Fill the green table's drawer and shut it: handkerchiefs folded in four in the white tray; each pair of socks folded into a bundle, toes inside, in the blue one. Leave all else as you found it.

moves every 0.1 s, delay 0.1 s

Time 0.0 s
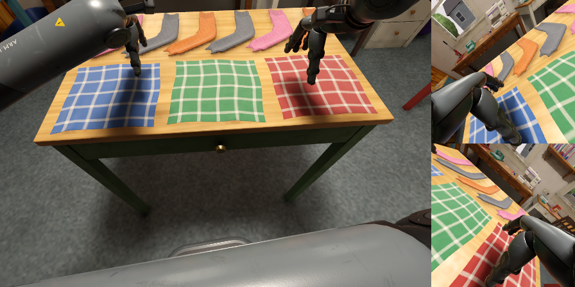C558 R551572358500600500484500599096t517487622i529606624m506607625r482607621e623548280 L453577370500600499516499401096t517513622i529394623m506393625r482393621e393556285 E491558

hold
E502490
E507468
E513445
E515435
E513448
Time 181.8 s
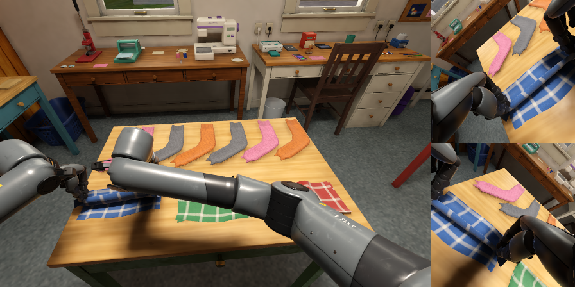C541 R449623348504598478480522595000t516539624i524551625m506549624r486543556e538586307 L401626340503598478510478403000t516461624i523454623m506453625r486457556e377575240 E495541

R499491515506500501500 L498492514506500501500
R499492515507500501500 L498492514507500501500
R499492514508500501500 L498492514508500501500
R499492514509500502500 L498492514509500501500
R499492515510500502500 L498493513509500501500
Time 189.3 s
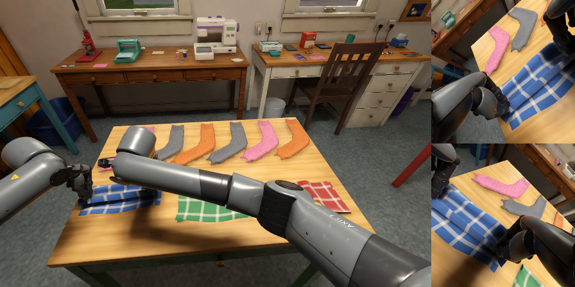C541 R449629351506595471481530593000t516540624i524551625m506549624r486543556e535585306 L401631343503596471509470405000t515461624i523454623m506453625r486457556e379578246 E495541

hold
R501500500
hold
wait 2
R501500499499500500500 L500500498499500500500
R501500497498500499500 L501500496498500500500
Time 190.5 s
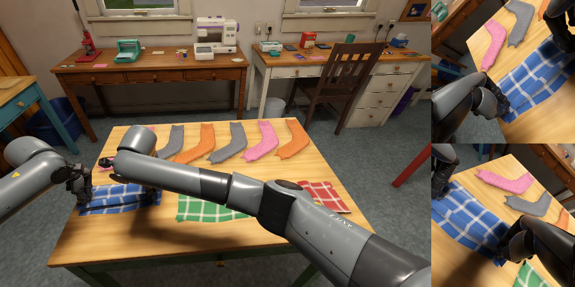C541 R449630348507593464481537591000t516540624i524551625m506549624r486543556e535585306 L402632340504593464509463407000t515461624i523454623m506453625r486457556e379577247 E495541

R501502499496499499500 L500502499496500500500
R501504501497500499500 L500503500496500499500
R500504502497500499500 L499504502497500500500
R500505503 L499506502497500500500
R500505503498500500500 L499506502
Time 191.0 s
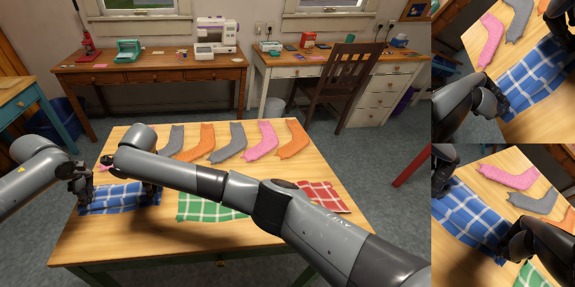C541 R449632348509590458481543588000t516540624i524551625m506549624r486543556e532584306 L402634340504590457509457410000t515461624i523454623m506453625r486457556e381578251 E495541

R501504502 L499503502499500500500
hold
L500500500
hold
Rt503521492i499487495
R500499501501500500500t502513495i499494497m500497497r500499502 L499499499501500500500t503486495i500500499m500502497r500501502
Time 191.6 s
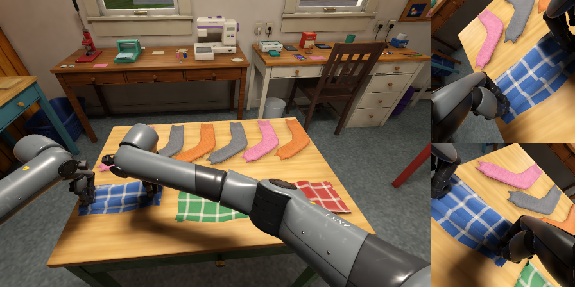C541 R449633349509590457481544588000t516540624i524551625m506549624r486543556e531583306 L402635341505590456509456411000t515461624i523454623m506453625r486457556e381579252 E495541

R501499501503500500500t501499498i501506500m500509499r500499505 L499499499502500500500t502501498i501490501m500490499r500501505
R501498500504500501500t500489499i501515500m500516500r500500507 L500498499503500501500t501511500i502483501m500483501r500502509
R501498499504500501500t500487500i501515499m500517501r500500507 L500498499504500501500t501514500i501484501m500483500r500502508
R500498499503500501500t500488501i501512499m500511501r500499505 L501498500504500500500t500511501i501489500m500489500r500501505
R500498500503500500500t500495501i500505500m500504501r500498504 L500498499503500500500r500500502
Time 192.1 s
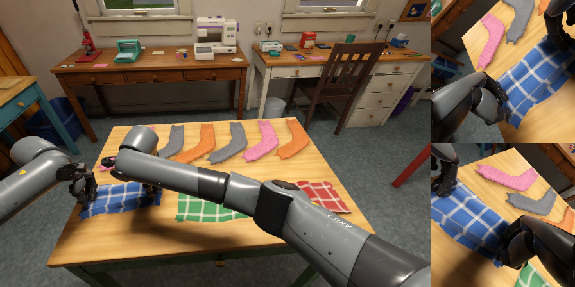C541 R449632349508592462481539590021t517528623i525565624m506566624r487541565e533585306 L401635341504592461509461408020t517471623i525435625m506434625r487460566e380578249 E495541

R500495500504500500500r500499502 L501496499504500500500r500500501
R500492499505500501500m500499500 L501492499505500500500
R501489498506500502500 L501489498506500501500
R500487498506500501500 L501487497507500501500e495492488
R500486498507500501500 L501486497507500501500e494490486
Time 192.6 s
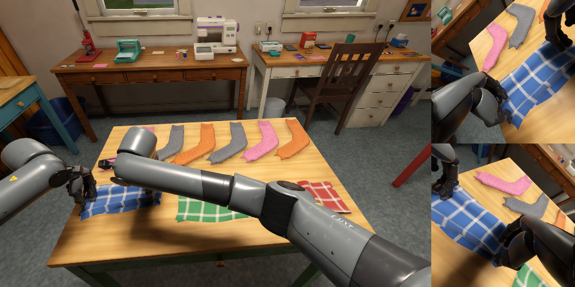C541 R449628349506595471480530593023t517527624i525567625m506566625r487540567e536586307 L402630340503596471510471405023t517473624i525434624m506434624r487460567e378576244 E495541

R500485498508500502500 L501486497507500500500
R501486497508500502500 L501486498507500500500
R501487498507500501500 L501487498507500501500
R500489498506500501500 L501488498507500501500
R500490499504500501500 L501491498505501500500
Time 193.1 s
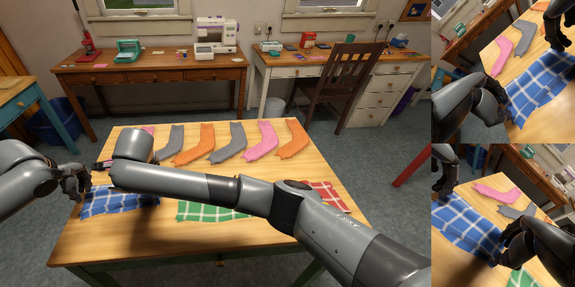C541 R449621348504598483480517596023t517527624i525567625m506566625r487540567e540586307 L402623340502598482510482402023t517473624i525434624m506434624r487460567e376573238 E495541

R500495499502500500500 L500495499
L500499500501500500500
R500500500 L500500500
hold
B499500500
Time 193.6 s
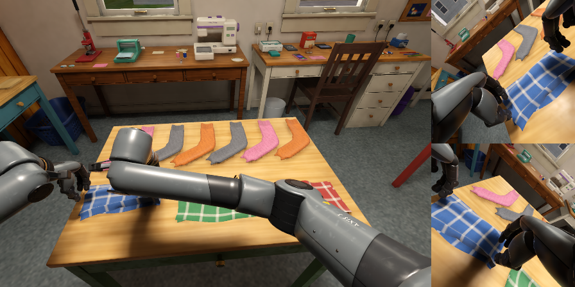C541 R449620348503599486480515597023t517527624i525567625m506566625r487540567e540586307 L402622339501599486510486401023t517473624i525434624m506434624r487460567e376572235 E495541

B492500500
B479500501
B464500502
B452500504
B444499504
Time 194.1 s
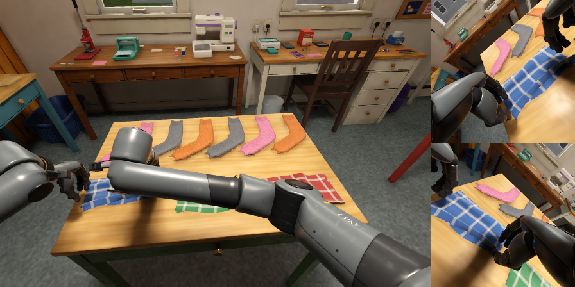C541 R449620347503599485480515597023t517527624i525567625m506566625r487540567e540586307 L402622339502599486510486402023t517473624i525434624m506434624r487460567e376572235 E495541

B442499504
B443499502
B449500500
B459500499
B472500499
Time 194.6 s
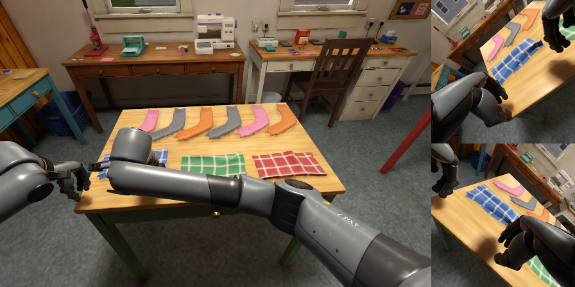C541 R449619348503599486480514597023t517527624i525567625m506566625r487540567e540586308 L402621340501599487510487401023t517473624i525434624m506434624r487460567e376572236 E495541

B488500500
hold
hold
hold
hold
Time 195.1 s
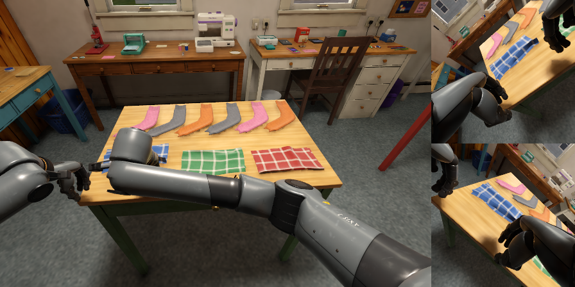C541 R449620347503599485480515597023t517527624i525567625m506566625r487540567e540586307 L402622339502599486510486401023t517473624i525434624m506434624r487460567e376571234 E495541

hold
hold
L500501501
hold
hold
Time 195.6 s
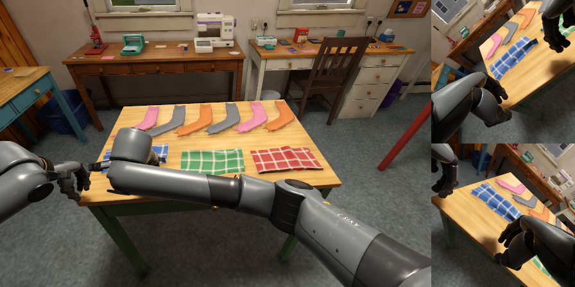C541 R449620348503599486480515597023t517527624i525567625m506566625r487540567e540586307 L402622339502599486510486401023t517473624i525434624m506434624r487460567e376572235 E495541

E500501
E501516
E503543
E505570
E507581
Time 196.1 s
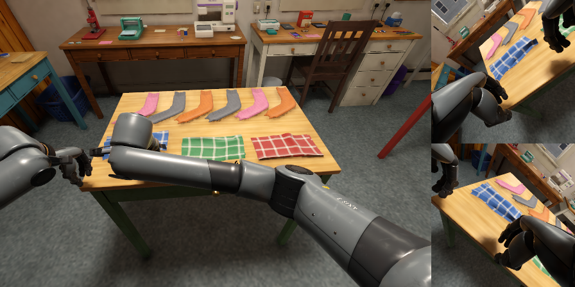C549 R450617350503599486480515597023t517527624i525567625m506566625r487540567e541583309 L403619342501599486509486401023t517473624i525434624m506434624r487460567e376569238 E495549

E506568
hold
hold
hold
hold
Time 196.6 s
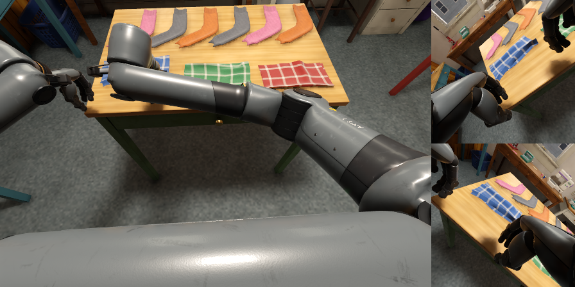C563 R453614355503599486483515597023t517527624i525567625m506566625r487540567e543580312 L405616349501599486507486401023t517473624i525434624m506434624r487460567e376566245 E497563

hold
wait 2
R505500495502497500500t500496500i500504500m500505500
R511500490504494500500t500490500i501510500m500510500
R515500487506492500500t500485500i501515500m500515500
R516499485506492499500t500485500i501514500m500514500
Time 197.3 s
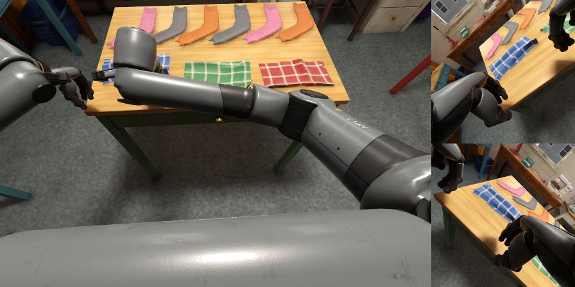C563 R457614352503600491475509596040t517519624i526576625m506576625r487540567e549582312 L405616349501599486507486401023t517473624i525434624m506434624r487460567e376566245 E497563

R517500484507491499500i501509500
R517501484507490499500
R518501484507489500500m500502500
R519501483508488500500
R521501483509488499500
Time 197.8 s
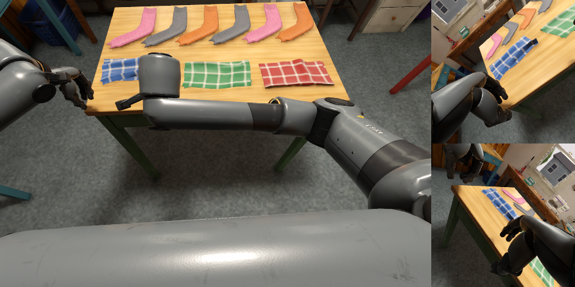C563 R466614344504600506457496590060t516508624i527585625m506585625r487540567e564586310 L405616349501599486507486401023t517473624i525434624m506434624r487460567e376566245 E497563

R521502483509487499500e533497495
R520502485509487499500
R520502487509487499500
R520502488509486499500
R520503491509485499500
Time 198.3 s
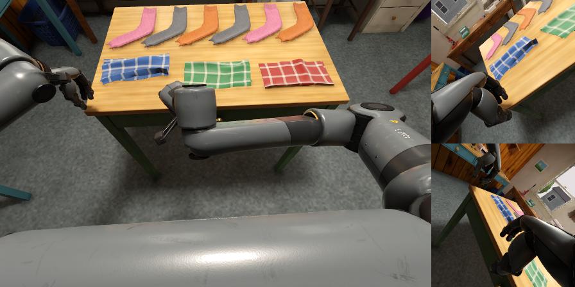C563 R476615337502597522438484577060t516508624i527585625m506585625r487540567e579585307 L405616349501599486507486401023t517473624i525434624m506434624r487460567e376566245 E497563

R519503495510486498500
R518504497511487497500
R516505499511488495500
R516507500511488493500
R516510501512489492500
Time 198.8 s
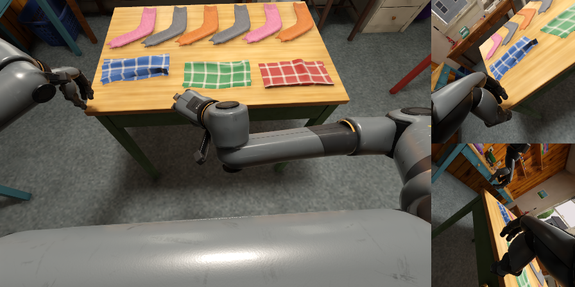C563 R487617335501590543419475553060t516508624i527585625m506585625r487540567e597579300 L405616349501599486507486401023t517473624i525434624m506434624r487460567e376566245 E497563

R516512501512489491500
R515514501512490491500e513490495
R514515502511490492500e512492494
R513516502511490492500e512495492
R513518502511490492500e510498491
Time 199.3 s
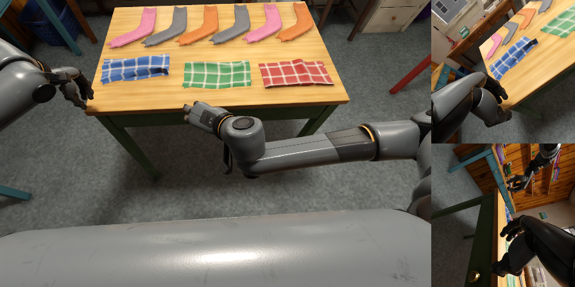C563 R494624337503578562407480531060t516508624i527585625m506585625r487540567e604576296 L405616349501599486507486401023t517473624i525434624m506434624r487460567e376566245 E497563

R513518502511490492500e509498491
R513519502510491493500e508499492
R512519502510491493500
R510519502509491493500
R509519503509492494500
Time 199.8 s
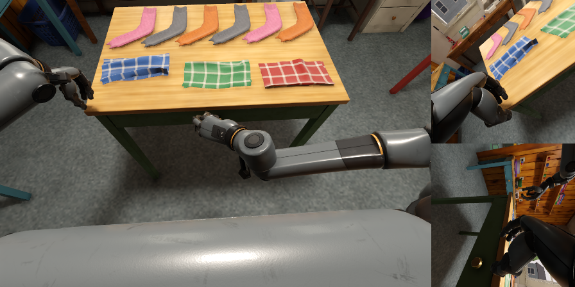C563 R501633339501564577401489510060t516508624i527585625m506585625r487540567e608575292 L405616349501599486507486401023t517473624i525434624m506434624r487460567e376566245 E497563

R509519503508492494500
R508517502507493494500
R507516502507494495500
R506514503507494496500
R505512503506495496500
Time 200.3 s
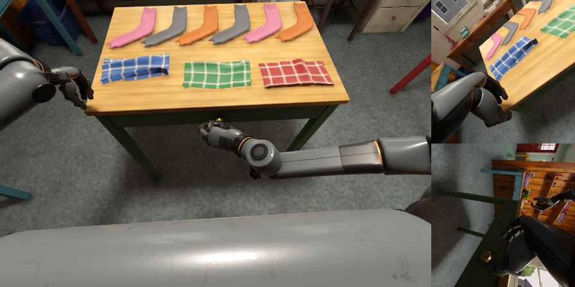C563 R504642340496552585400498497060t516508624i527585625m506585625r487540567e609577289 L405616349501599486507486401023t517473624i525434624m506434624r487460567e376566245 E497563

R503507502
Re499497503
R500500500
R500500500500499500500
hold
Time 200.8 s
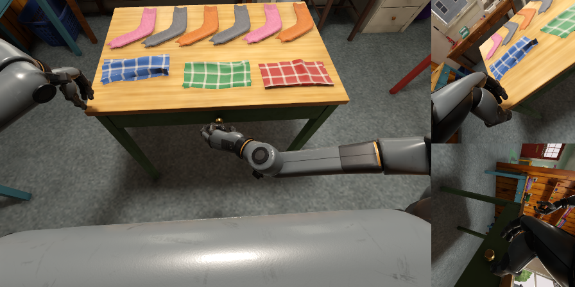C563 R505644341495550586400500494060t516508624i527585625m506585625r487540567e609577289 L405616349501599486507486401023t517473624i525434624m506434624r487460567e376566245 E497563

R501499500500500500500
R500500501t500502500i500497500m500497500
R500503503501500500500t500504500i500495500m500495500
R500505506503500500500
R500507509505500500500t500504500i500498500
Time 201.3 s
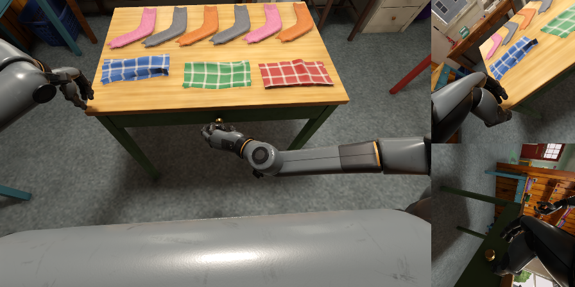C563 R505645342495548587400500494053t517511624i527581625m506581625r487540567e608578289 L405616349501599486507486401023t517473624i525434624m506434624r487460567e376566245 E497563

R500508511506500500500t501504500i500498500m500498500
R500509513506500501500t500501500i500500499m500499500
R500509514506500501500i500500499
R500509514504500500500i500501500
R500508515503500500500
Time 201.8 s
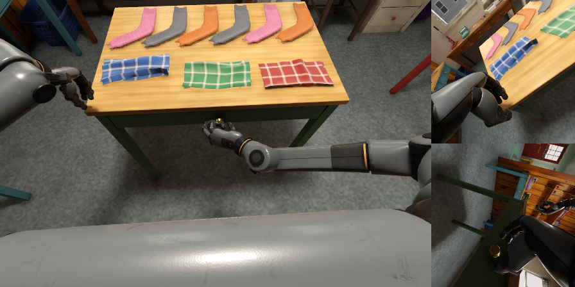C563 R505650349494539592400500494050t517513624i527580624m506580625r487540567e605583289 L405616349501599486507486401023t517473624i525434624m506434624r487460567e376566245 E497563

R499506514
R499505513
R499504511
R500503509
R500502506
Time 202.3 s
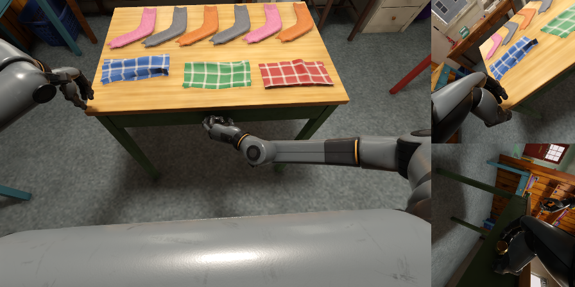C563 R504652355494537593400500494050t517513624i527580625m506580625r487540567e602584291 L405616349501599486507486401023t517473624i525434624m506434624r487460567e376566245 E497563

Rm500501500
R501500503
Rm500502501
Rt500503500i500497500m500499501
Rt500505500i500495500m500496501
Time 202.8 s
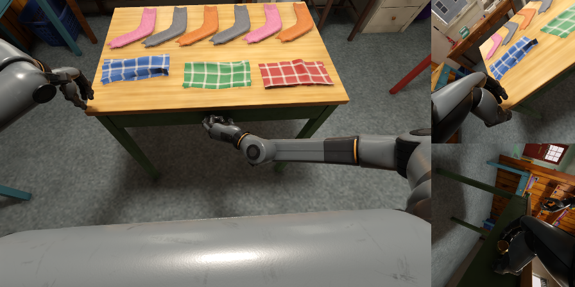C563 R504652356493537592400500493049t517513624i527580625m506579624r487540567e602584292 L405616349501599486507486401023t517473624i525434624m506434624r487460567e376566246 E497563

hold
Rt500505499i500495500m500496500
Rt500505500i500495500m500495500
Rt500504500i500495500
Rt500503500i500495500m500496500
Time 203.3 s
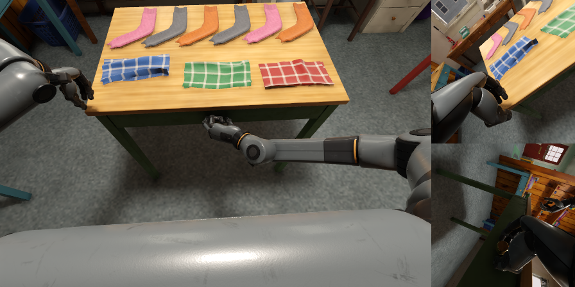C563 R504652356493538592400500493036t517521624i526572625m506575624r487540567e602584292 L405616349501599486507486401023t517473624i525434624m506434624r487460567e376566246 E497563

Rt500504500i500495500m500496500
Rt500504500i500495500m500496500
Rt500504500i500495500m500496500
Rt500504500i500495500m500496501
Rt500504500i500497500m500496501
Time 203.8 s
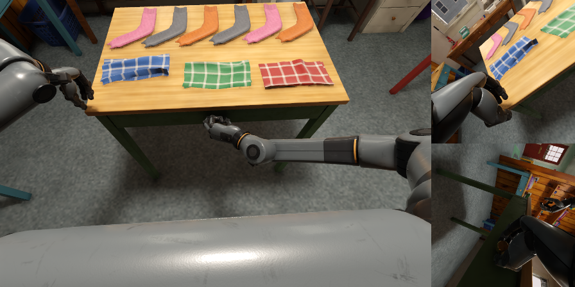C563 R504652356493538592400500493027t517526624i525566625m506572624r487540567e602584292 L405616349501599486507486401023t517473624i525434624m506434624r487460567e376566246 E497563

Rt500499500i500501500m500496501
Rt500499500i500501500m500495500
Rm500494500
hold
Rm500495500
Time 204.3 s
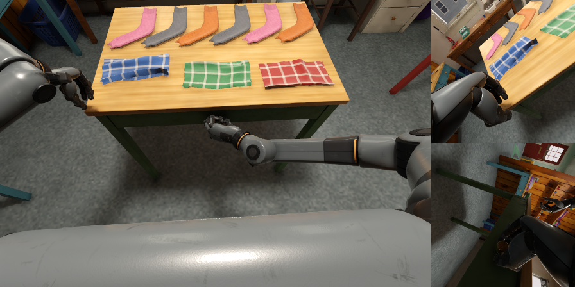C563 R504652356493538592400500493024t517525624i525566625m506566625r487540567e602584292 L405616349501599486507486401023t517473624i525434624m506434624r487460567e376566246 E497563

Rm500495500
Rm500495500
Rm500495500
Rm500495500
hold
